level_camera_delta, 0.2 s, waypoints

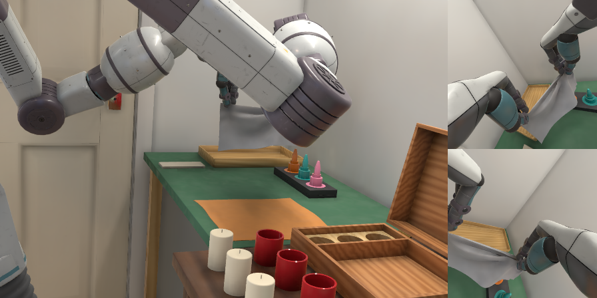R 211 183 1444, 13 98 17, 31 -21 93, 0, tips 20 45 155, 30 62 155, 6 62 154. L 34 183 1476, 16 98 16, -50 22 -84, 0, tips 21 -40 152, 29 -57 153, 6 -56 152. Base. Camera 1198, 2 22 98, 100 -8 0

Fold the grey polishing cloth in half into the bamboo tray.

R513502532503485499500t503518495i499490496m500497499 L510500497502482499500t502494498i501503499m500500500 B500500500
